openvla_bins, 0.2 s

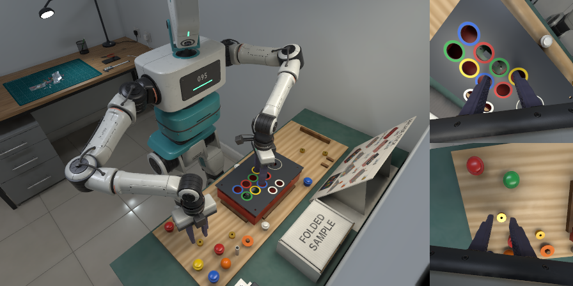R -55 311 875, 4 74 67, 87 -36 34, 36. L 175 130 1021, 4 74 67, -15 -66 74, 51. Base. Camera 1681, -4 -74 -67

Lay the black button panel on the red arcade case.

128 128 128 128 128 128 71 128 130 131 128 128 128 82 128 128 128
